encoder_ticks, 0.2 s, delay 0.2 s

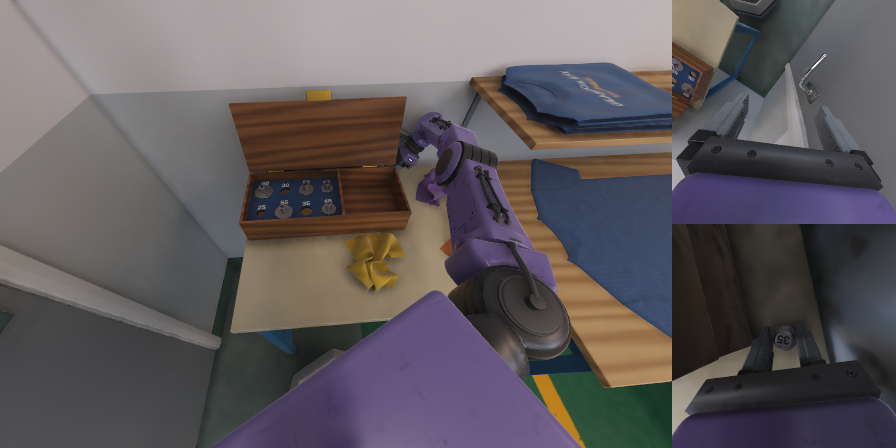R joints 93 44 11 26 42 -87 98, 582 -559 23, 25 42 -87, 86 -51 0, 34. L joints 157 -15 -45 65 77 -135 18, 471 351 491, 0 0 -100, 0 100 0, 94. Torso joints 699. Base. Head -31 54. Camera 112 -38 615, 50 -30 -81, -52 -85 0
3111,2553,2172,2345,2524,1052,3160,34,3840,1883,1535,2788,2928,511,2252,94,699,0,0,2048,1691,2666

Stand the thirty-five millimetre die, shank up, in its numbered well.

3221,2580,2115,2463,2479,1135,3167,0,3841,1882,1534,2790,2928,512,2250,94,699,0,0,2048,1691,2666
